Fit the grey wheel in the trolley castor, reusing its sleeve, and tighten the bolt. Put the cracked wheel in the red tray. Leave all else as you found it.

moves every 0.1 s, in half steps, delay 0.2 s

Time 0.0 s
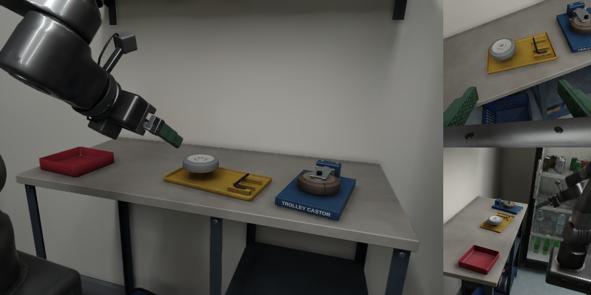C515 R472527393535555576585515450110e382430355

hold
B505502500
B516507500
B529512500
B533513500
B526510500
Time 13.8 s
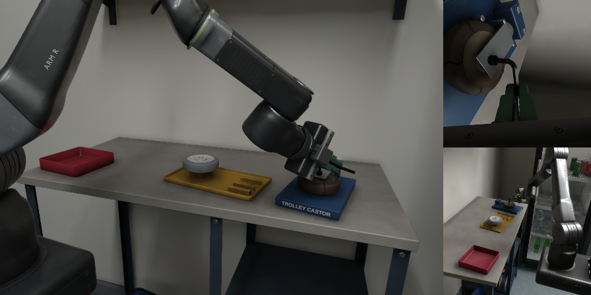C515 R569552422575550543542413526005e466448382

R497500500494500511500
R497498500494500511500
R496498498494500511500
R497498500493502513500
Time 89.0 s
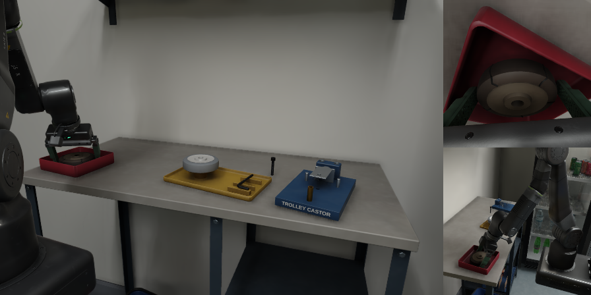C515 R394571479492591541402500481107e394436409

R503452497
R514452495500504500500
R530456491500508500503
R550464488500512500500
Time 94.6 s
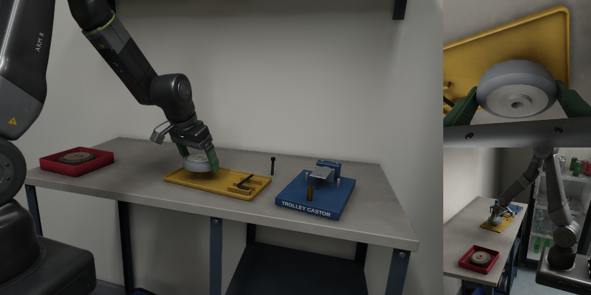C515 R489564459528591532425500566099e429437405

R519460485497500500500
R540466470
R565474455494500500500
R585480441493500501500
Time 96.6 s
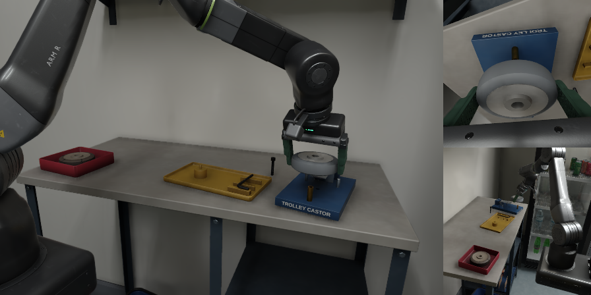C515 R554550417521591536414500551099e463447387

R497504497
R494510494
R490520490
R490526487
R492528488
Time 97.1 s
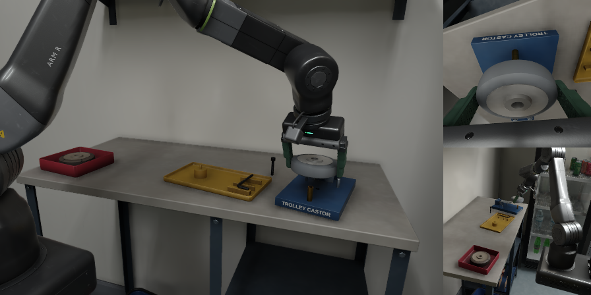C515 R554553416521591536414500551099e463447387

R493522493
R494514497
R497506500
hold
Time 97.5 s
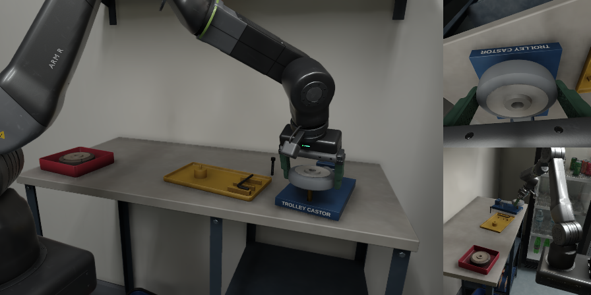C515 R553558414521591536414500551099e465448387

R499498499
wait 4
R497498500
R497502500
R497506500
R499508499
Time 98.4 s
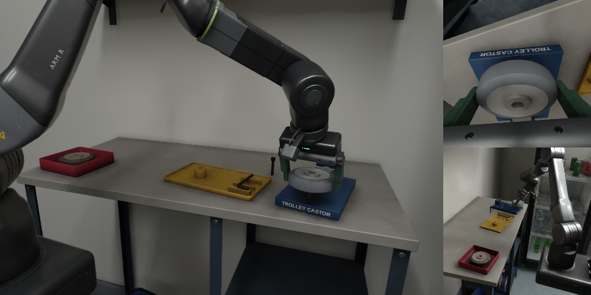C515 R553559414521591536414500551099e466449387

R499508499
R497508500
R497508500
R497508500
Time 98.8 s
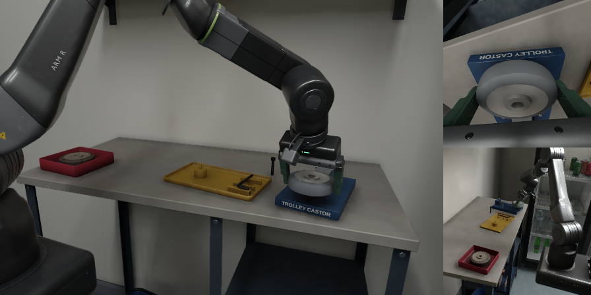C515 R553561414521591536414500551099e467450387

R496510498
R496510498
R499508499
R499508499
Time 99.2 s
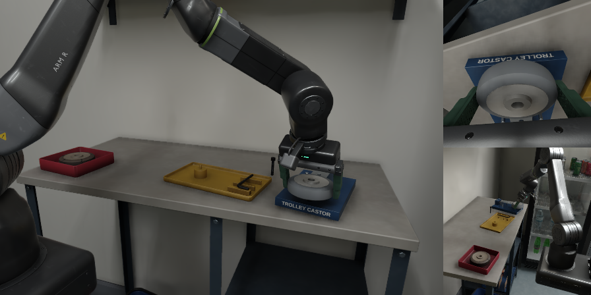C515 R552564414521591536414500551099e468451387

R499508499
R497508500
R497506500
hold
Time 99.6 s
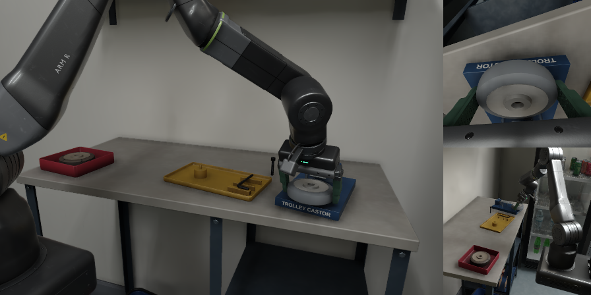C515 R553566414521591536414500551099e469452388

hold
hold
R500498503
R503498509
R507498516
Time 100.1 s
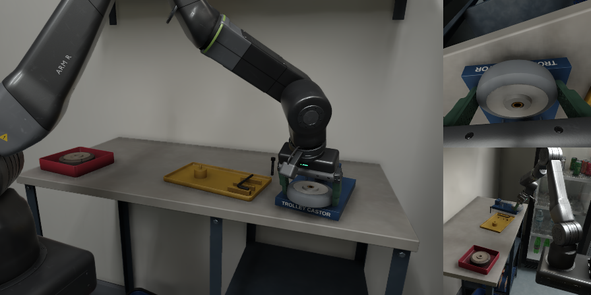C515 R553567414521591536414500551099e470452388

R511498523
R514496526501500499500
R513496529
R515496530
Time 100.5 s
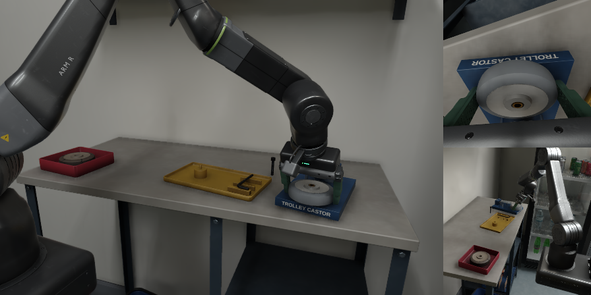C515 R555567418521591536414500551099e471454390

R515498530
R515498527
R515498527
R512498524
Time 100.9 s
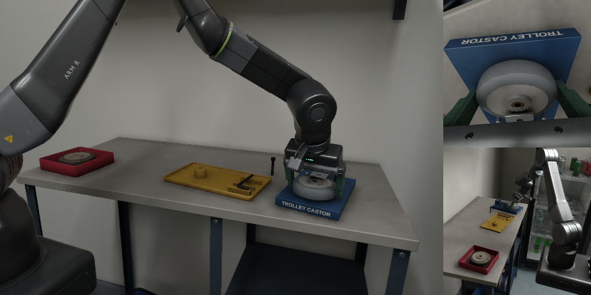C515 R559567425521591537414500551099e473456394

R508498520
R505498514
R504498510
R501498504
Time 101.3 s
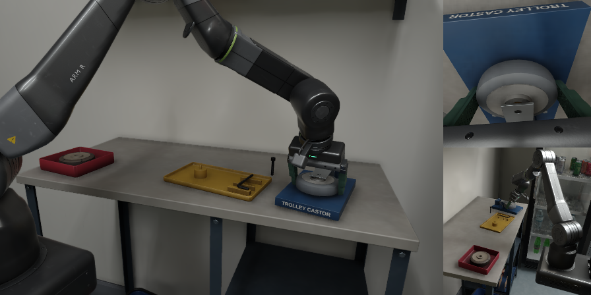C515 R561567430521591537414500551099e474458396

R500498503
hold
hold
hold
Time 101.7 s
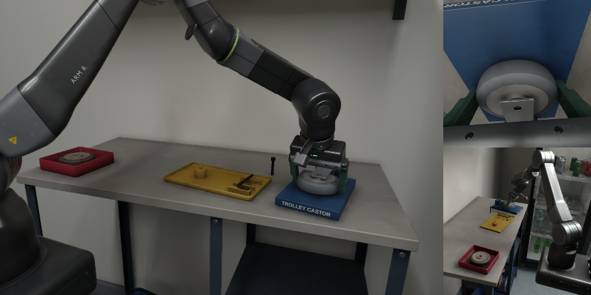C515 R562567431521591537414500551099e475459396

R497500500500500500511
hold
hold
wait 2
R499496499
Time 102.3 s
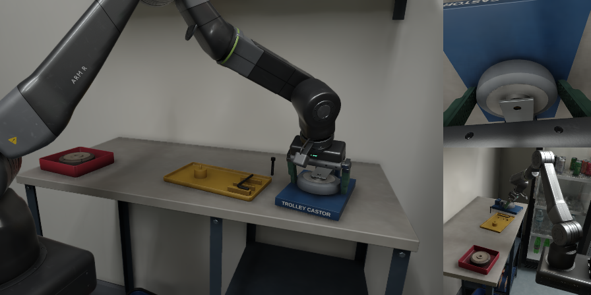C515 R562568431521591536414500551110e475459396

hold
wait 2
R497492497
R497486497
R494476494
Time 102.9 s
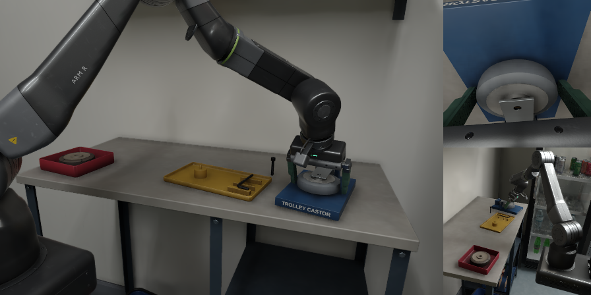C515 R562567431521591537414500551110e475458396

R493468496500498500500
R490458498499494499500
R486454502496488498460
R480456516490478498460
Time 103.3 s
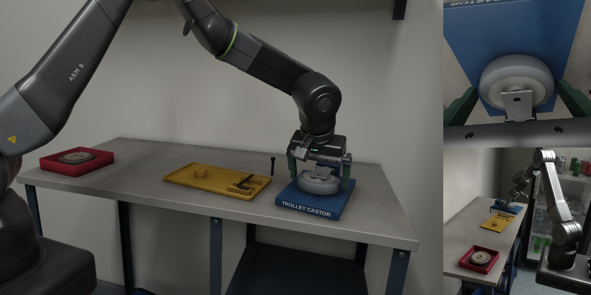C515 R561562430521591537413500550110e472456395

R472462532486466500460
R466472549482452498460
R460478563477442497460
R454486574473432498460
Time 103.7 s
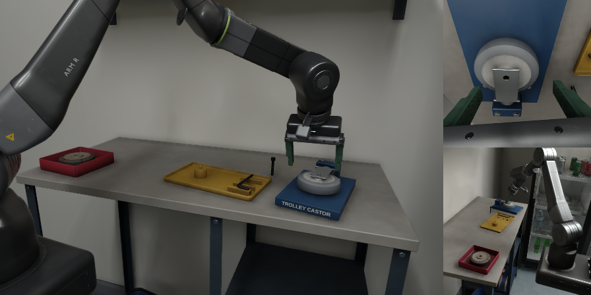C515 R557553435515593533405504531075e468453398

R453490578470428498500
R454494580472428496500
R457494574473432498500
R463502563477442499500
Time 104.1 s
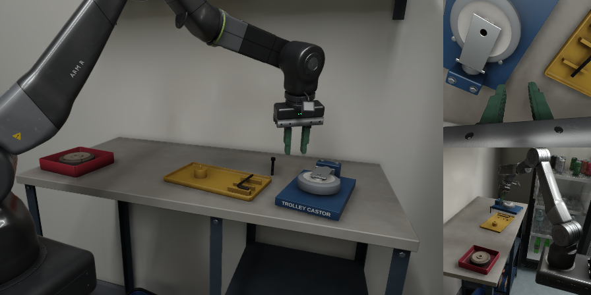C515 R548551451504598517402507480030e466457410

R471508550483454500500
R478514535489468500500
R484514524492478500500
R491514511
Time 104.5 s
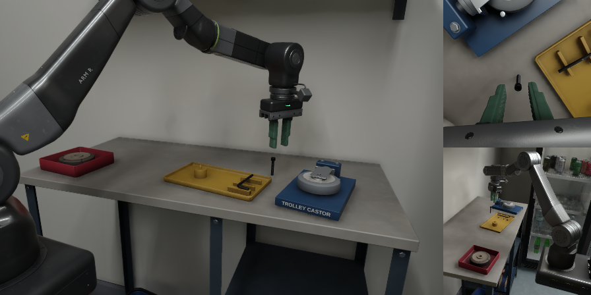C515 R540552465500600502420501440030e464462420

R496510504
R499504499
hold
hold
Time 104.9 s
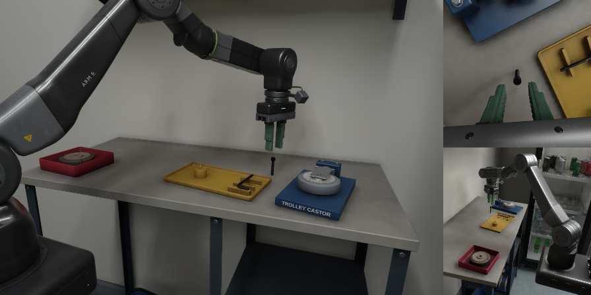C515 R540555466500600500423500436030e465463422

R497504500500496500492
R497510500500492500500
R497520500500488500500
R499524499501486499500
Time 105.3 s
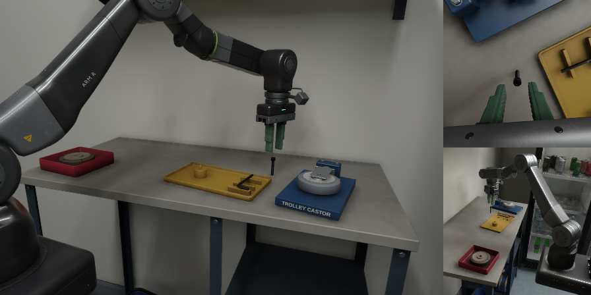C515 R540556467500600500425500434030e465464422

R499524499501490499500
R497520497500494500500
R497514500
R497506500
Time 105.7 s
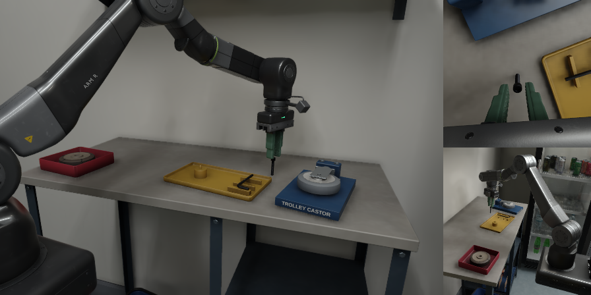C515 R540562466500600500430500429022e466466423

hold
hold
R499498499500500500488
hold
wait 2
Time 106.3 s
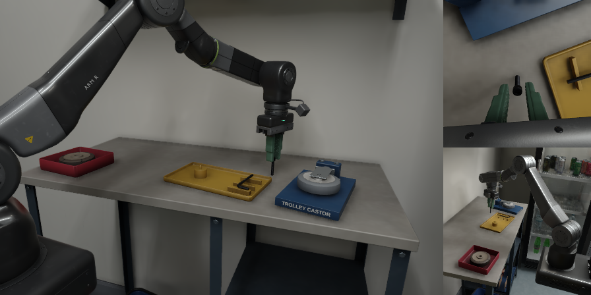C515 R540563466500600500430500428022e466466423

hold
hold
R496498498500500500497
R496498498500500500507
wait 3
